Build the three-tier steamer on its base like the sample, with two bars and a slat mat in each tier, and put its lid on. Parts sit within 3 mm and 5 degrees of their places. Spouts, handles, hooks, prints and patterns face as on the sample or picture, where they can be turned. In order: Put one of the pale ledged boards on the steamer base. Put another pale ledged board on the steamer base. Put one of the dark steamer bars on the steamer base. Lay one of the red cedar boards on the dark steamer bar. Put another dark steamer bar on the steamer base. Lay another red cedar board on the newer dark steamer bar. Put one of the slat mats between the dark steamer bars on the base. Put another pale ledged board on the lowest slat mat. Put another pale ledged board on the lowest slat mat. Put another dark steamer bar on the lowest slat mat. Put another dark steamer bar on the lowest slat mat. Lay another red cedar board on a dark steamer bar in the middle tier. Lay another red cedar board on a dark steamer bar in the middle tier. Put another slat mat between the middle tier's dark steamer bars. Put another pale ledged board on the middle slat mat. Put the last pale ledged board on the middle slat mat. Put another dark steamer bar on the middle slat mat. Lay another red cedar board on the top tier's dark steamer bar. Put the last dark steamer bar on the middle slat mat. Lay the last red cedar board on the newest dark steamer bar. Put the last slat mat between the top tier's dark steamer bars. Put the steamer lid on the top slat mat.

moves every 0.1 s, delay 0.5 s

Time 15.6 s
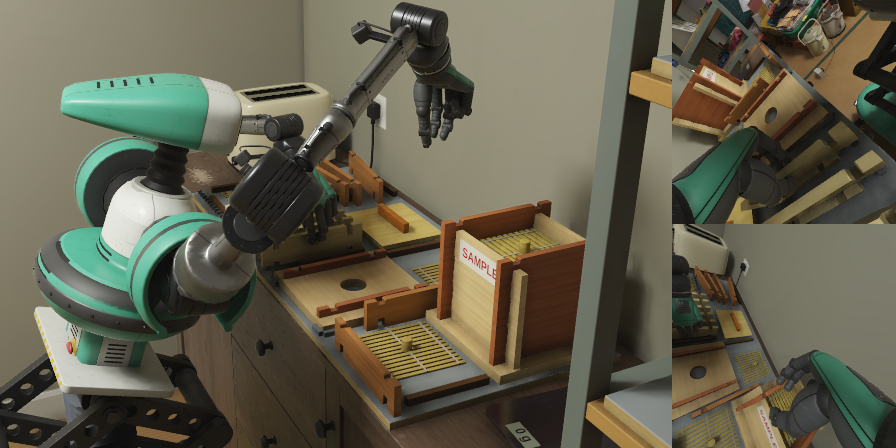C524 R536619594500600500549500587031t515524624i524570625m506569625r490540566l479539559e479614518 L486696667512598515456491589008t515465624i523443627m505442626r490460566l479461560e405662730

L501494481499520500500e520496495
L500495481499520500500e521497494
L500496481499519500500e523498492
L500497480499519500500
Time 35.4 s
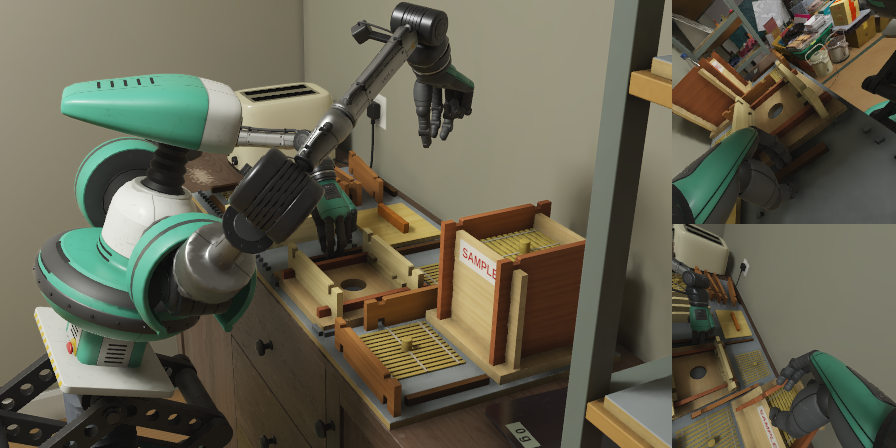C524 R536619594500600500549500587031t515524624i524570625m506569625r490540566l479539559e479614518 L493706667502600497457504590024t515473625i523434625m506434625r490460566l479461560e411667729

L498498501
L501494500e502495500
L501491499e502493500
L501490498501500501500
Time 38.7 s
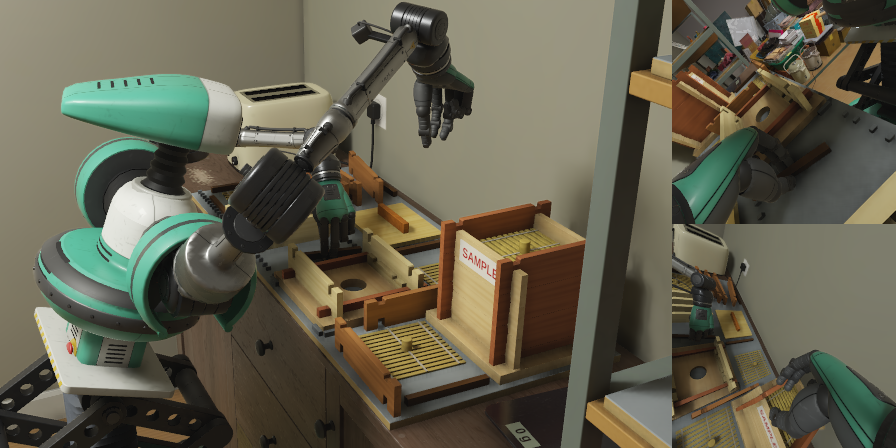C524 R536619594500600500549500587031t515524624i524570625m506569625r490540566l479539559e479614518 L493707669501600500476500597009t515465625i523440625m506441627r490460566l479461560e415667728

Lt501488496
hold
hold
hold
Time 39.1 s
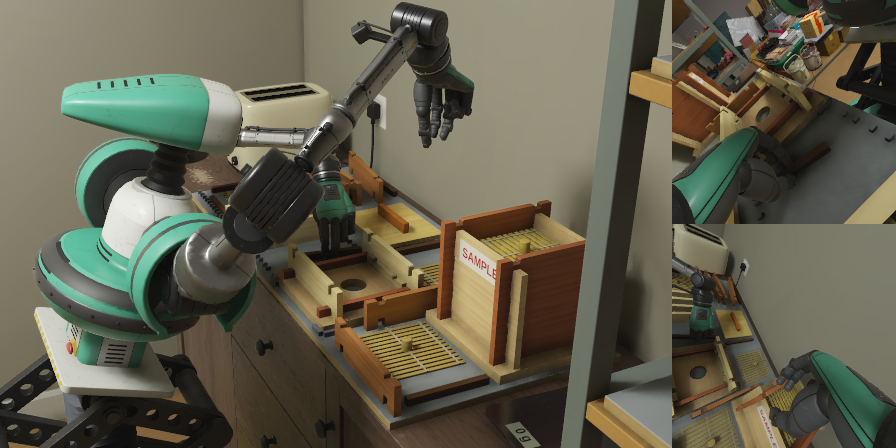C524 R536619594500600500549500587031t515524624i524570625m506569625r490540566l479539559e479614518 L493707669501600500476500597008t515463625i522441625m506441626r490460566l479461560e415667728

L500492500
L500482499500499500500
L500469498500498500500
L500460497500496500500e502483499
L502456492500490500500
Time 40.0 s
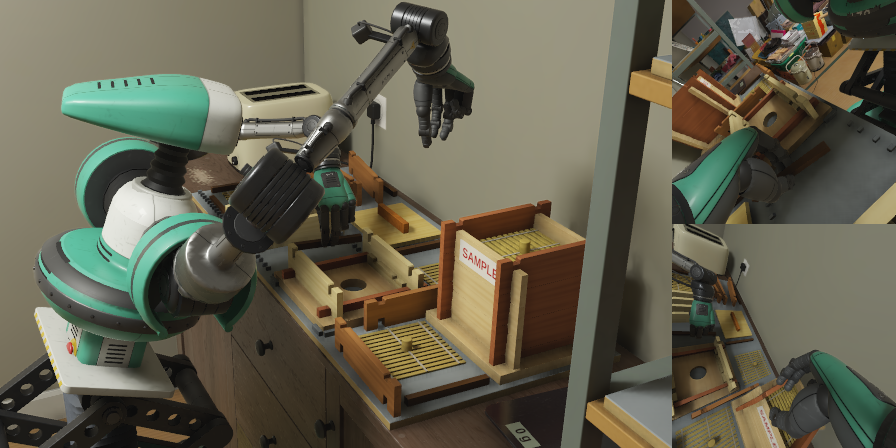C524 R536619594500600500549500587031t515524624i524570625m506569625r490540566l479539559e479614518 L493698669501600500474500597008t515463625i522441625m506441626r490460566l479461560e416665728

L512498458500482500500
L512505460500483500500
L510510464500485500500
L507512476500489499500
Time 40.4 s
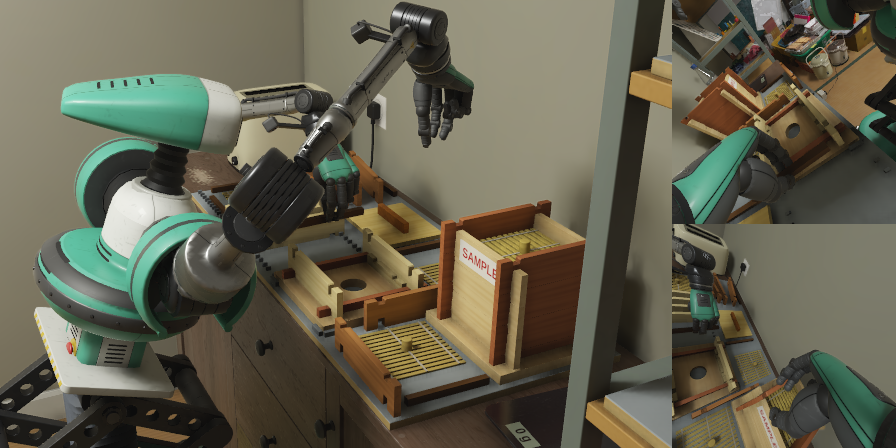C524 R536619594500600500549500587031t515524624i524570625m506569625r490540566l479539559e479614518 L495682661500600500455500589008t515463625i522441625m506441626r490460566l479461560e418657727

L503512488500493499500
L501508497
hold
L500500500
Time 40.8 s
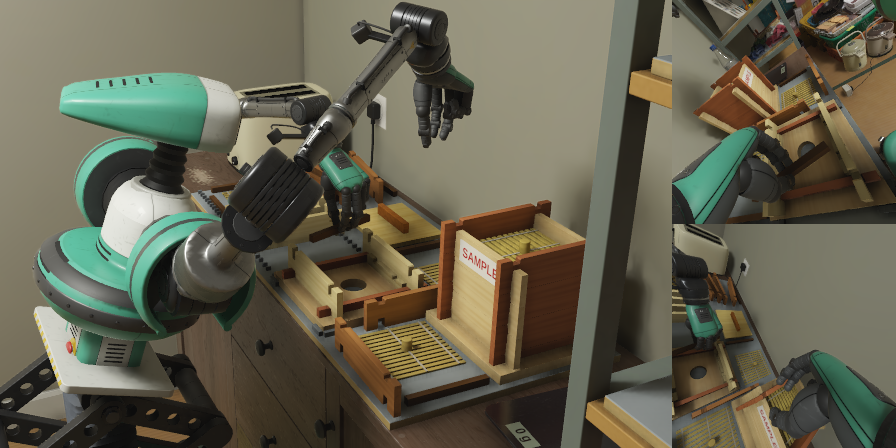C524 R536619594500600500549500587031t515524624i524570625m506569625r490540566l479539559e479614518 L501682644499600500434499575008t515463625i522441625m506441626r490460566l479461560e427651722

hold
hold
hold
L499503501499501500500
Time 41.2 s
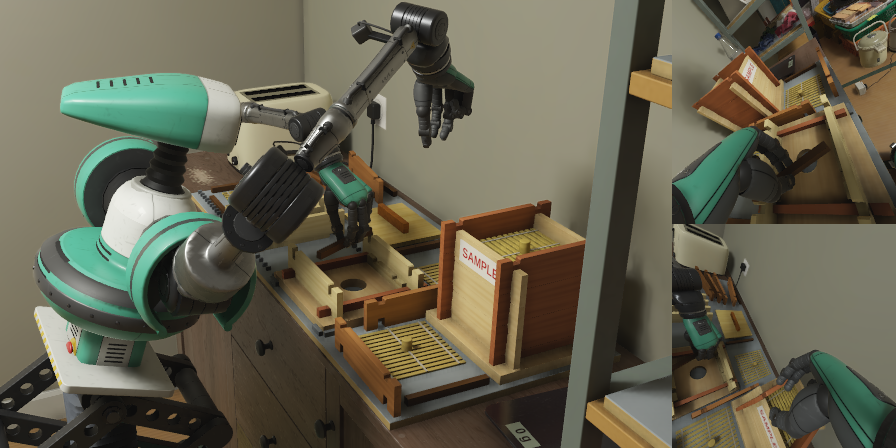C524 R536619594500600500549500587031t515524624i524570625m506569625r490540566l479539559e479614518 L502686639500600500428500569008t515463625i522441625m506441626r490460566l479461560e431650720

L498506501498502500500
L499509501499505500500
L500510501500509500500e501505501
L500511500500514500500
L500510500500517500500
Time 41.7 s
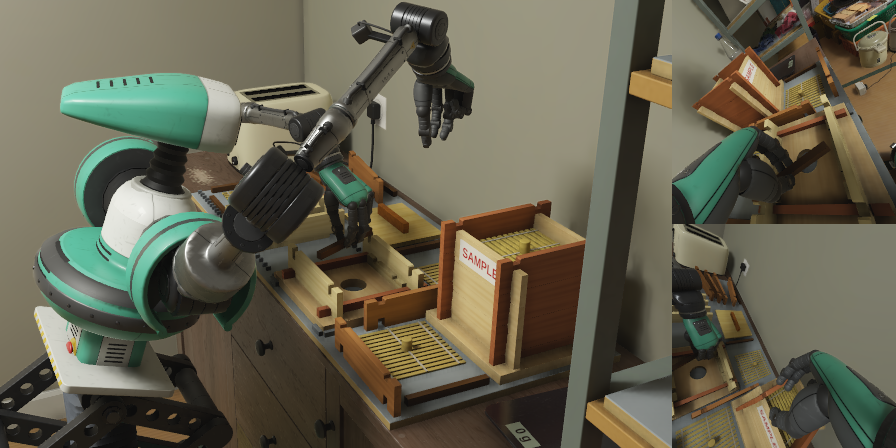C524 R536619594500600500549500587031t515524624i524570625m506569625r490540566l479539559e479614518 L502686639500600500428500569008t515463625i522441625m506441626r490460566l479461560e431650720

L500510500500518500500
L499511500500517500500
L499510500500513500500
L500509500500508500500
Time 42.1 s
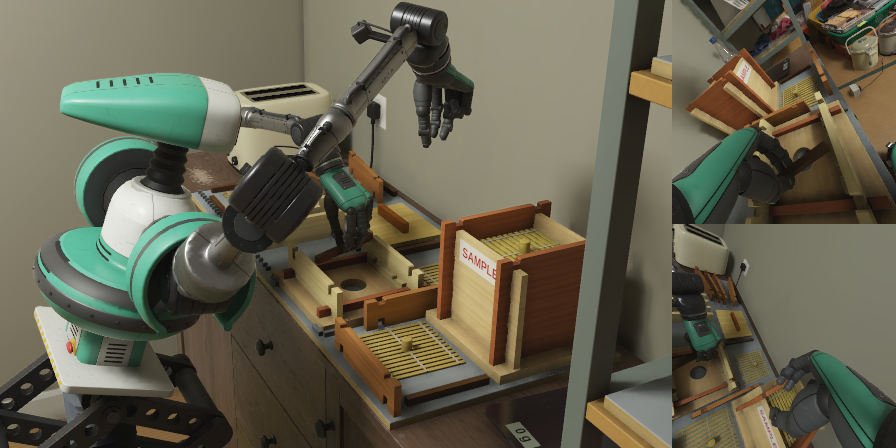C524 R536619594500600500549500587031t515524624i524570625m506569625r490540566l479539559e479614518 L502689640500600499433501574008t515463625i522441625m506441626r490460566l479461560e430652721

L500508500500504500500
L500508500
L500506500
L500505500
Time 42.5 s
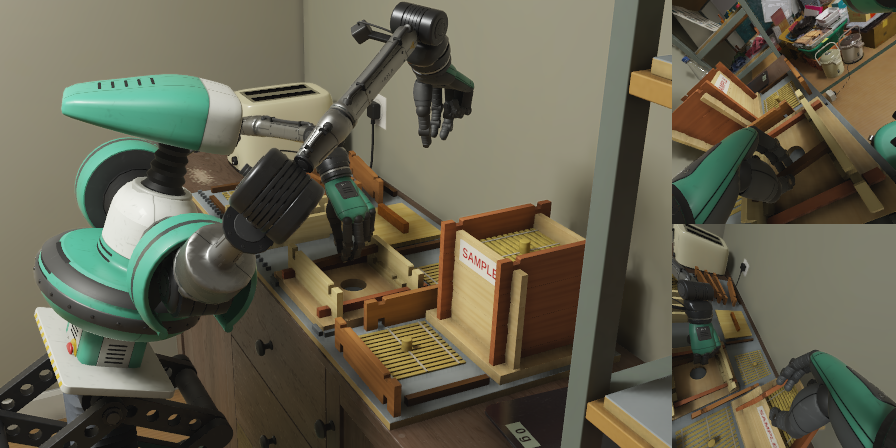C524 R536619594500600500549500587031t515524624i524570625m506569625r490540566l479539559e479614518 L502694640500600499453501588008t515463625i522441625m506441626r490460566l479461560e433657720

hold
hold
hold
Lt501494498i500503499m500503499
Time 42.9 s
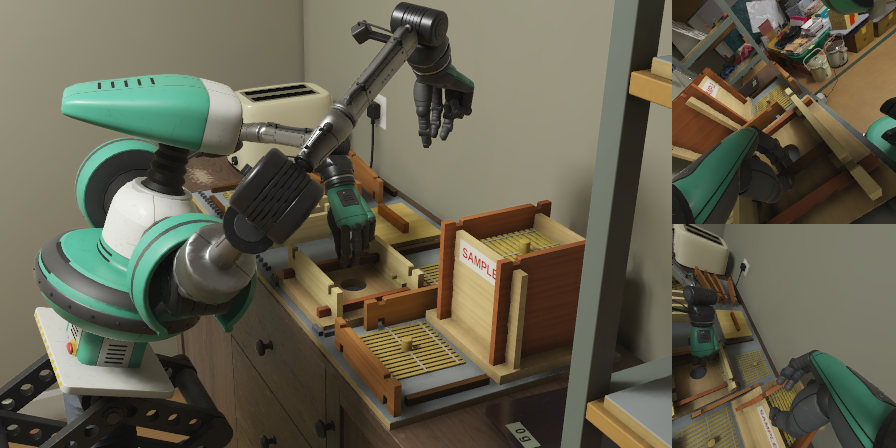C524 R536619594500600500549500587031t515524624i524570625m506569625r490540566l479539559e479614518 L502698640500600499460501592008t515463625i522441625m506441626r490460566l479461560e434660720

Lt501500500i500501500m500501500
L499499500t500501500i500499500m500499500
Lt500501500i500498500m500498500
Lt500502500i500497500m500497500
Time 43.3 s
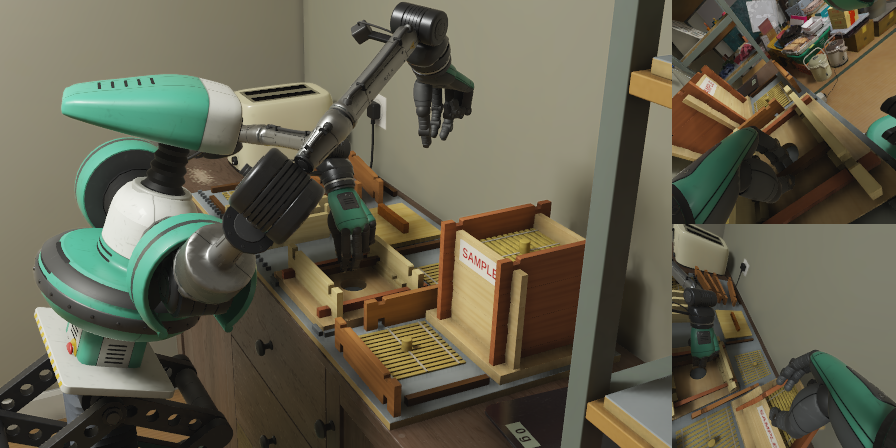C524 R536619594500600500549500587031t515524624i524570625m506569625r490540566l479539559e479614518 L502699640500600499460501592008t515463625i522441625m506441626r490460566l479461560e434661720

Lt500502500i500497500m500497500
Lt500503500m500499500
L500493500t500506499i501494500m500495499e500494499
L500483500t500510499i501490500m500492499e500490499
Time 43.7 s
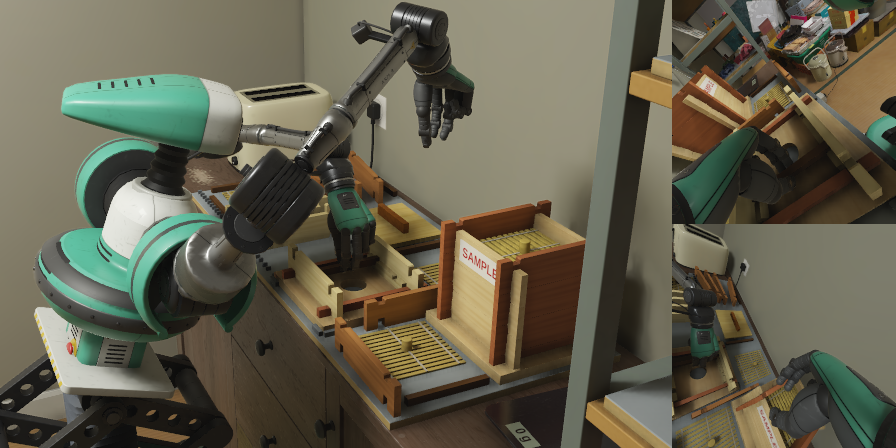C524 R536619594500600500549500587031t515524624i524570625m506569625r490540566l479539559e479614518 L502699640500600499460501592011t515466625i522440625m506440626r490460566l479461560e434661720

L501474511500496500500i501493500e494489502
L502471525500489500500t500505500i501497500e484489507
L505474540500484500500m501498500e475489511
L505483549500483500500
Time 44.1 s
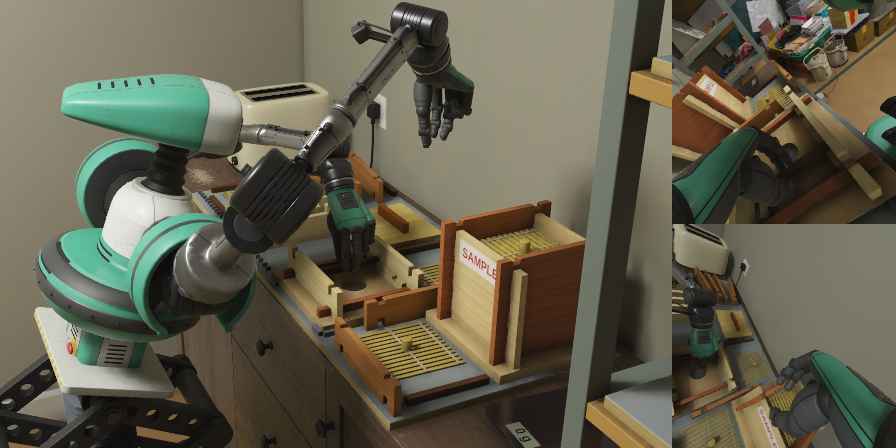C524 R536619594500600500549500587031t515524624i524570625m506569625r490540566l479539559e479614518 L502699640500600499460501592016t515468625i522437625m506438626r490460566l479461560e434661720

L505490554500482500500
L506495555501482500500
L506498555501482500500
L506500555501482500500
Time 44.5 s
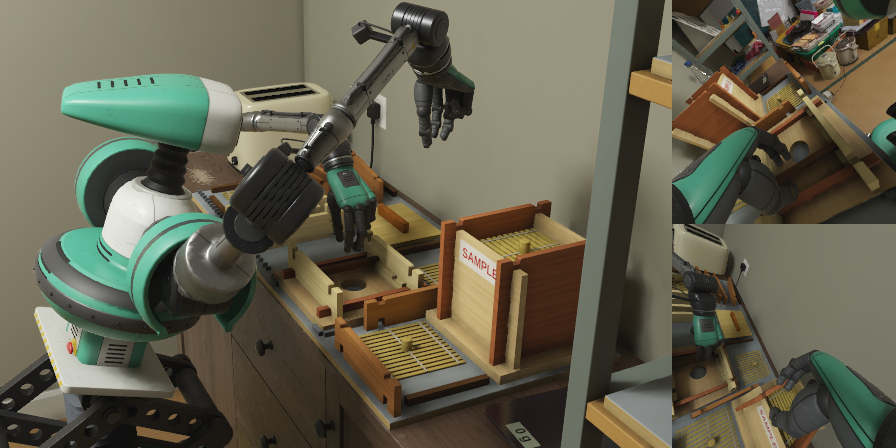C524 R536619594500600500549500587031t515524624i524570625m506569625r490540566l479539559e479614518 L502690645500600499454501589032t515477624i523429625m506430625r490460566l479461560e431656721

L506500555500482500500e479500505
L506501555500482500500e481499504
L506500555501482500500e484500503
L506501555501482500500e488501502
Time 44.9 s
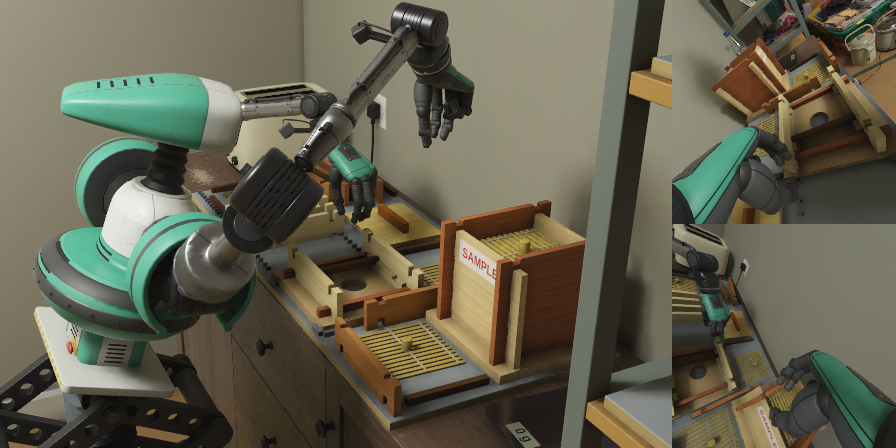C524 R536619594500600500549500587031t515524624i524570625m506569625r490540566l479539559e479614518 L505685669500600499430501572033t514477624i524429625m507429625r490460566l479461560e419656726

L506500555501482500500
L506501555501482500500
L506501555501482500500
L506501555500482500500
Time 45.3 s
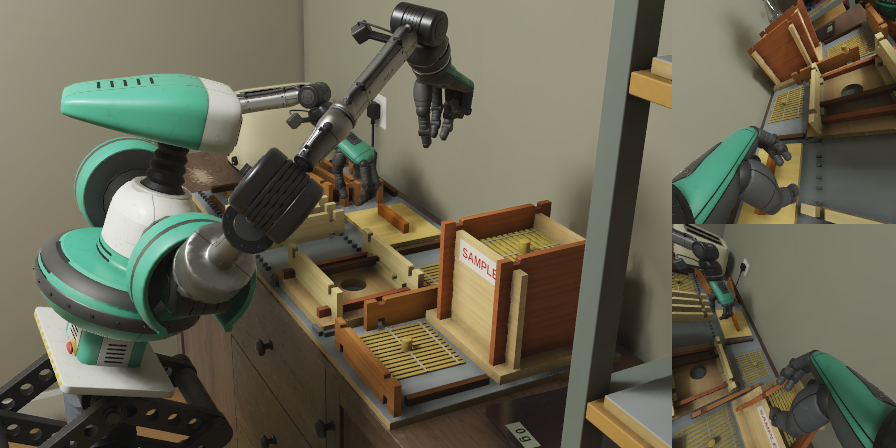C524 R536619594500600500549500587031t515524624i524570625m506569625r490540566l479539559e479614518 L507685690500600499416501554033t514477624i524429625m507429625r490460566l479461560e410656729

L506501554501482500500
L506501554501482500500e505497499
L506501554501482500500e507494498
L506501555501481500500e512498498
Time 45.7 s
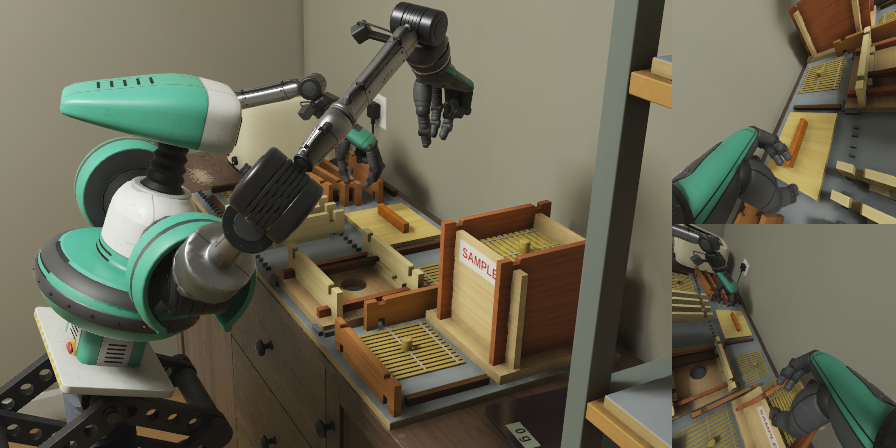C524 R536619594500600500549500587031t515524624i524570625m506569625r490540566l479539559e479614518 L510686716500600500404500527033t514477624i524429625m507429625r490460566l479461560e406657729

L506503553501482500500e514499497
L506507550501483500500e518500497
L505507538501487499500e512499497
L503511522501491500500
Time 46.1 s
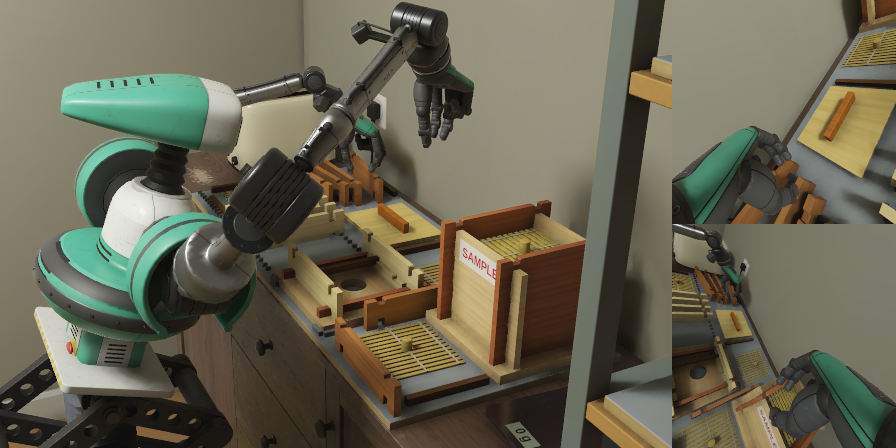C524 R536619594500600500549500587031t515524624i524570625m506569625r490540566l479539559e479614518 L512686739500600500400500501033t514477624i524429625m507429625r490460566l479461560e407657729

L502508509
L501504503
hold
hold
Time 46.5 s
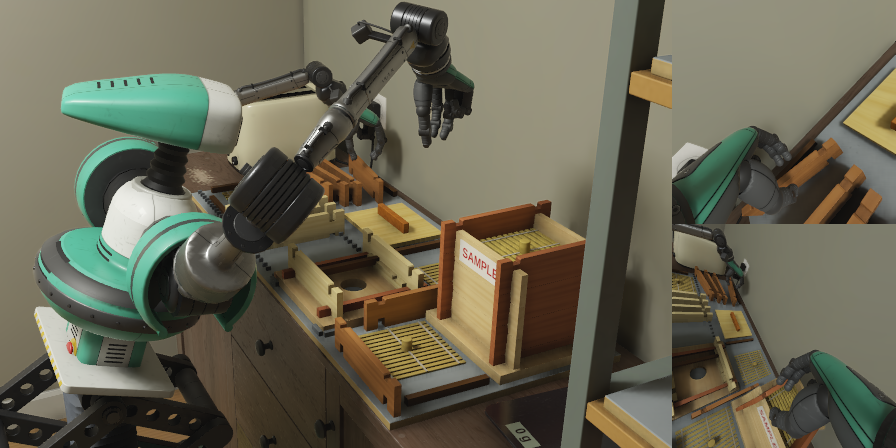C524 R536619594500600500549500587031t515524624i524570625m506569625r490540566l479539559e479614518 L515688761499600500403499476033t514477624i524429625m507429625r490460566l479461560e413656728

hold
hold
hold
L500499499
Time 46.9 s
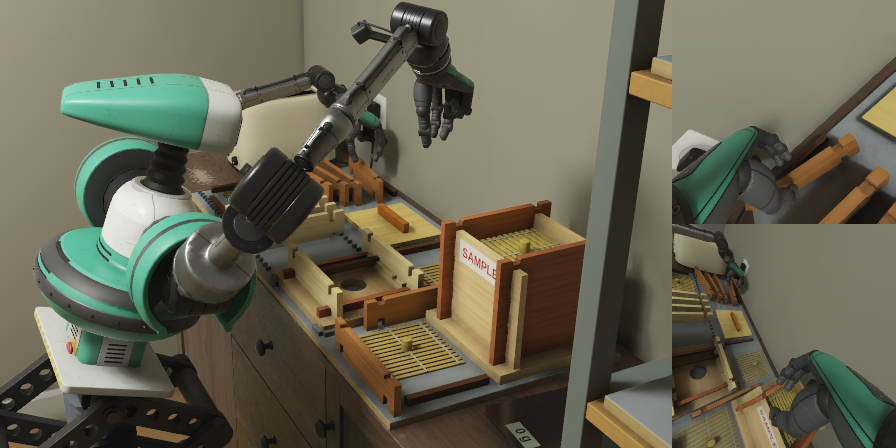C524 R536619594500600500549500587031t515524624i524570625m506569625r490540566l479539559e479614518 L515691765499600501404499470033t514477624i524429625m507429625r490460566l479461560e415657727

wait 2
L500508500500499500500t501499500i500501500m500501500
L501516500499499500500t501495500i500505500m500505500
L501520500
L500518500t500495500i500505500m500505500
L500510500t500496500i500505500m500505500
L500503500t500496500i500505500m500505500
Lt500496500i500505500m500505500
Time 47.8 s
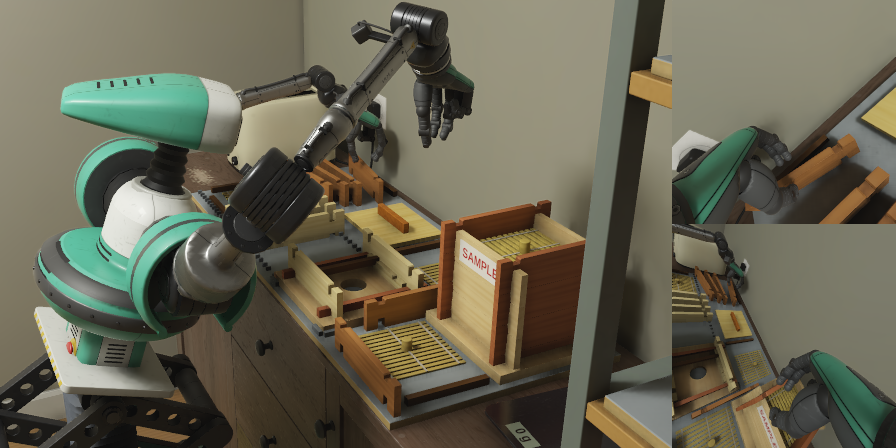C524 R536619594500600500549500587031t515524624i524570625m506569625r490540566l479539559e479614518 L515692765499600501405500470032t515477624i524430625m507429625r490460566l479461560e415657728

Lt500496500i500505500m500505500
Lt499496500i500505500m500505500
Lt499496500i500505500m500505500
Lt499498500i498503500m499505498
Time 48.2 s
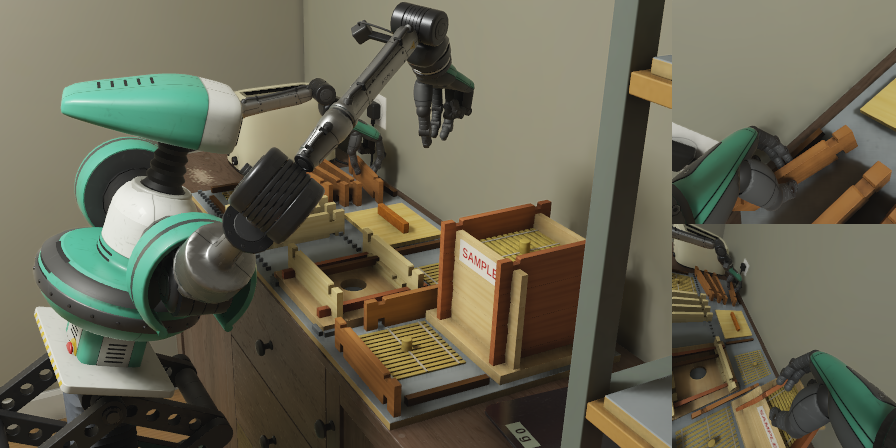C524 R536619594500600500549500587031t515524624i524570625m506569625r490540566l479539559e479614518 L515699765499600500405499470021t515471624i524436625m507435625r490460566l479461560e415660728

Lt502487496i498506498m499505497
Lt502486495i498505498
hold
Lt501488496
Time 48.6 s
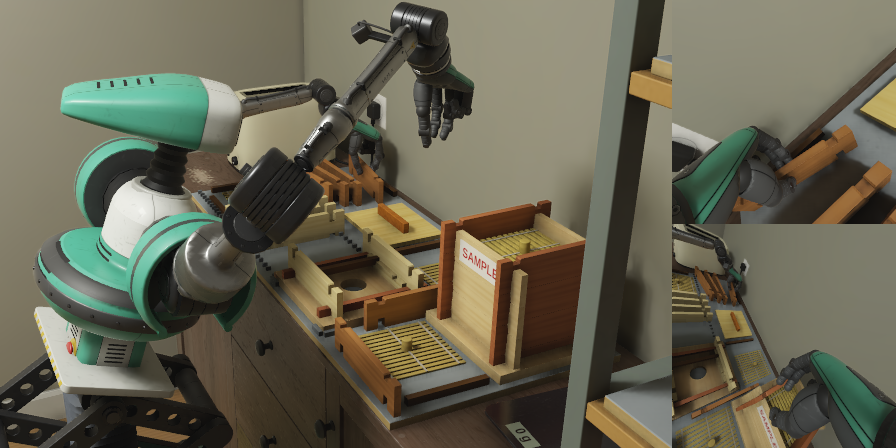C524 R536619594500600500549500587031t515524624i524570625m506569625r490540566l479539559e479614518 L516699765499600500405499470011t516467624i524441626m507441625r490460566l479461560e415660728

Lm499505498
Lt501489497i499506498
hold
hold
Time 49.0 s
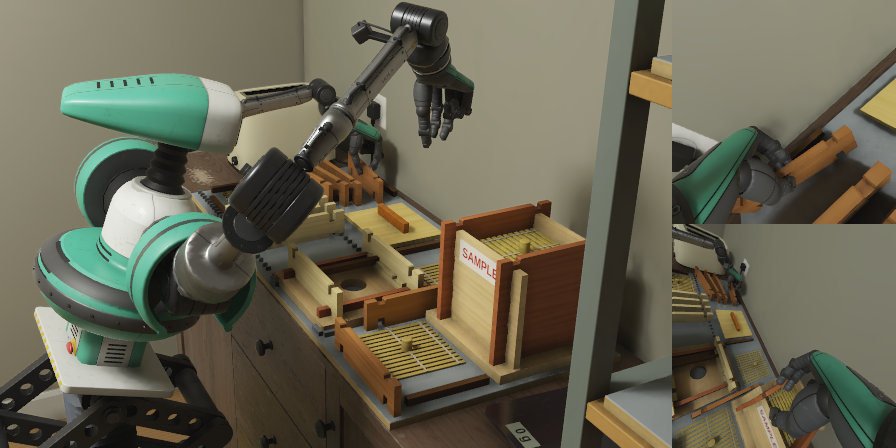C524 R536619594500600500549500587031t515524624i524570625m506569625r490540566l479539559e479614518 L516699765499600500405499470008t515465624i523443626m506443625r490460566l479461560e415660728

hold
L499490500
L499479499
L499463495500503500500
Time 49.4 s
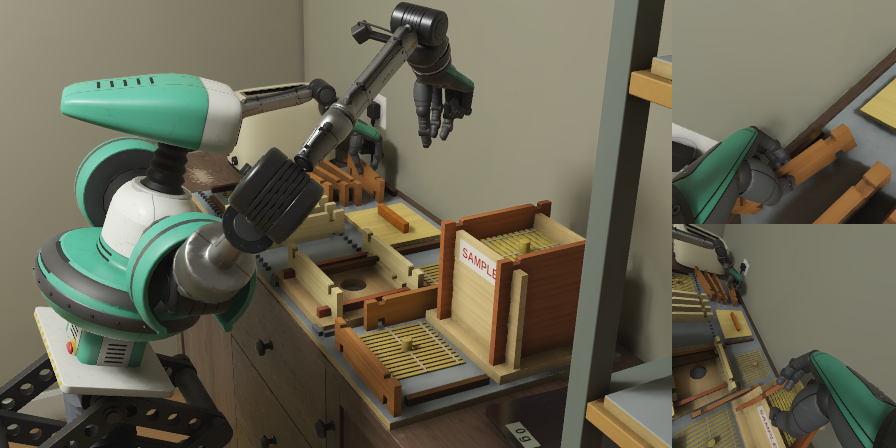C524 R536619594500600500549500587031t515524624i524570625m506569625r490540566l479539559e479614518 L516699765499600500405499470008t515465624i523442626m505442625r490460566l479461560e415660728

L498455489500507500500
L496454477500513500500e500485498
L494461465500517500500e493487499
L493472455500519500500e489492501
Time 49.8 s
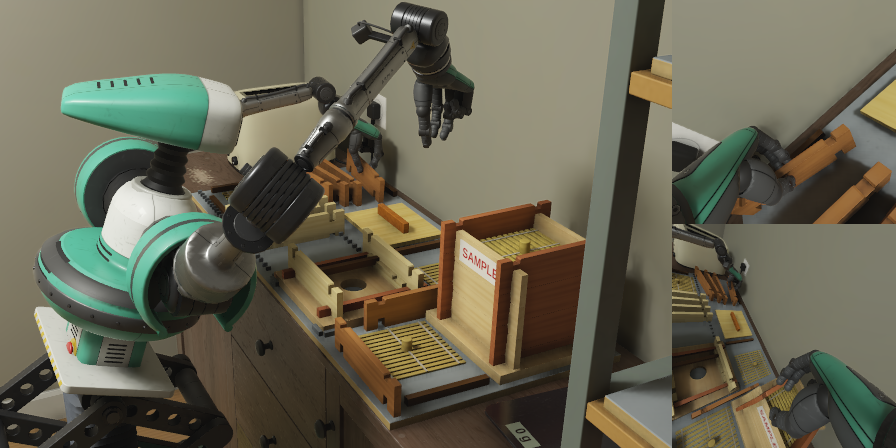C524 R536619594500600500549500587031t515524624i524570625m506569625r490540566l479539559e479614518 L515698765499600500405499470008t515465624i522442626m505442625r490460566l479461560e415660728

L492481449500519500500e486498502
L491491446500519500500e486502503
L491494445500519500500e490501503
L491498444499519500500e493503502
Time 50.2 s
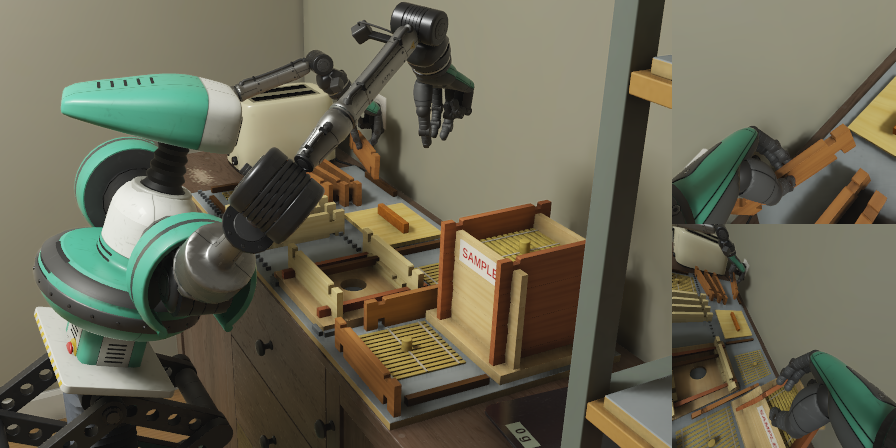C524 R536619594500600500549500587031t515524624i524570625m506569625r490540566l479539559e479614518 L514679758499600500402499482008t515465624i522442626m505442625r490460566l479461560e416654727

L490501444499519501500e495502501
L491500444499520500500
L490501443499520500500
L491503444499519500500
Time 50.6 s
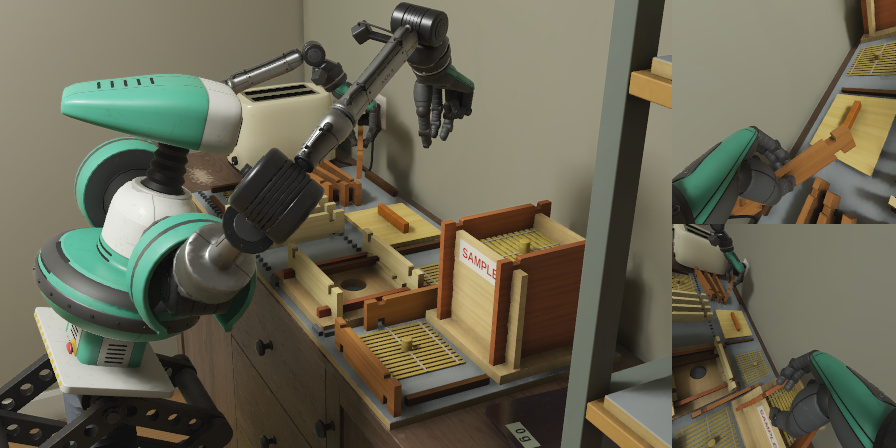C524 R536619594500600500549500587031t515524624i524570625m506569625r490540566l479539559e479614518 L511672737500600501400500510008t515465624i522442626m505442625r490460566l479461560e411653728

L492502445499519500500
L491501444499519500500e509496498
L490501443500519501500
L491501444500519501500
